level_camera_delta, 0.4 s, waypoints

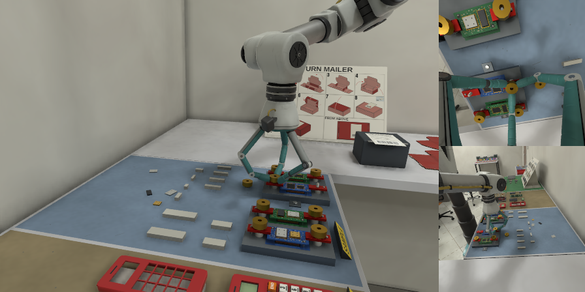R 128 287 600, 1 100 3, -56 -2 83, 20, tips 0 -16 167, 14 8 167, -14 8 167. Base. Camera 298, 0 30 95, 100 -2 0

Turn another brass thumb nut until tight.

R499499500502613504486t500505497i493496496m506495497 B501501500
